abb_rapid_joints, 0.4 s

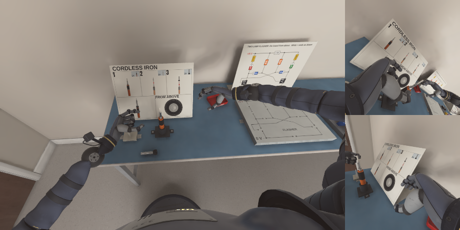R joints 79 62 -109 83 -6 33 112, 559 -242 132, -6 62 -79, 82 48 31, 58, tips 15 12 124, 21 84 125, 4 86 125, -13 88 122, -27 92 108. L joints -3 37 -26 114 81 -6 38, 481 83 170, 23 -97 -4, -97 -23 0, 42, tips 15 -7 120, 15 -85 121, 6 -44 74, -10 -40 66, -22 -39 60. Torso joints 756. Base. Head -8 53. Camera 124 -11 640, 60 -9 -80, -14 -99 0
T_ROB_R: MoveAbsJ [79.1,62.0,-109.3,83.3,-5.6,33.3,111.9], vmax, fine, tool0;
T_ROB_R: g_MoveTo 58.5;
T_ROB_R: Set_thumb [15.0,11.7,124.3];
T_ROB_R: Set_index [20.6,84.0,125.3];
T_ROB_R: Set_middle [3.9,86.4,125.1];
T_ROB_R: Set_ring [-12.6,87.6,121.8];
T_ROB_R: Set_little [-27.4,92.3,108.1];
T_ROB_L: MoveAbsJ [-2.9,37.4,-26.5,114.3,81.4,-6.4,38.4], vmax, fine, tool0;
T_ROB_L: g_MoveTo 42.0;
T_ROB_L: Set_thumb [15.2,-7.2,120.0];
T_ROB_L: Set_index [14.8,-84.8,120.9];
T_ROB_L: Set_middle [6.1,-43.7,74.4];
T_ROB_L: Set_ring [-10.0,-40.2,66.1];
T_ROB_L: Set_little [-21.6,-39.0,59.6];
Set_torso [756.3];
Set_base [0.0,0.0,0.0];
Set_head [-8.1,52.7];

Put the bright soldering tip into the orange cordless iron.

T_ROB_R: MoveAbsJ [71.2,63.8,-103.1,89.3,7.1,30.2,112.5], vmax, fine, tool0;
T_ROB_R: g_MoveTo 45.3;
T_ROB_R: Set_thumb [14.9,15.6,124.2];
T_ROB_R: Set_index [20.7,77.3,125.3];
T_ROB_R: Set_middle [3.9,77.2,125.2];
T_ROB_R: Set_ring [-12.6,77.4,121.8];
T_ROB_R: Set_little [-27.5,79.8,109.5];
T_ROB_L: MoveAbsJ [-2.4,40.1,-21.1,110.5,100.1,-17.2,19.0], vmax, fine, tool0;
T_ROB_L: g_MoveTo 16.9;
T_ROB_L: Set_thumb [17.2,-25.5,106.4];
T_ROB_L: Set_index [16.9,-69.4,107.5];
T_ROB_L: Set_middle [6.1,-43.8,74.4];
T_ROB_L: Set_ring [-9.9,-40.1,66.5];
T_ROB_L: Set_little [-21.4,-39.0,59.4];
Set_torso [757.2];
Set_head [-8.1,52.6];
